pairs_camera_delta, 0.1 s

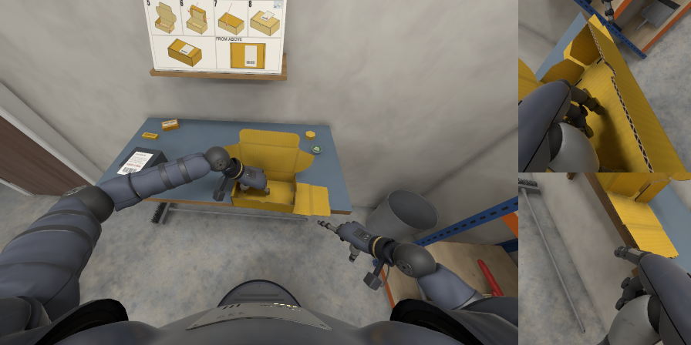R 271 241 602, -4 56 83, -55 -70 45, 86, tips 16 -13 123, 25 133 108, 6 43 74, -10 40 66, -22 39 60. L -13 74 661, 2 47 88, -100 -7 6, 49, tips 13 -3 124, 15 -91 126, 6 -44 73, -10 -40 65, -22 -39 59. Base. Head 0 52. Camera 1433, 0 -62 -79

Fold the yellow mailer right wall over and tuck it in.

R: position x=+3 y=-18 z=+10 rotation rx=-0.2 ry=-0.1 rz=+0.1 grip=-1 thumb thumb_x=+0 thumb_y=+0 thumb_z=+0 index index_x=+0 index_y=+0 index_z=+0 middle middle_x=+0 middle_y=+1 middle_z=+1 ring ring_x=+0 ring_y=+0 ring_z=+1 little little_x=+0 little_y=+0 little_z=+0 | L: position x=-3 y=+7 z=+9 rotation rx=-0.7 ry=+0.0 rz=+0.1 grip=+3 thumb thumb_x=+2 thumb_y=+3 thumb_z=+0 index index_x=+0 index_y=-2 index_z=+0 middle middle_x=+0 middle_y=+0 middle_z=+0 ring ring_x=+0 ring_y=+0 ring_z=+0 little little_x=+0 little_y=+0 little_z=-1 | base forward=+0 left=+0 turn_left=+0.0 | head pan=+0.1 tilt=+0.0
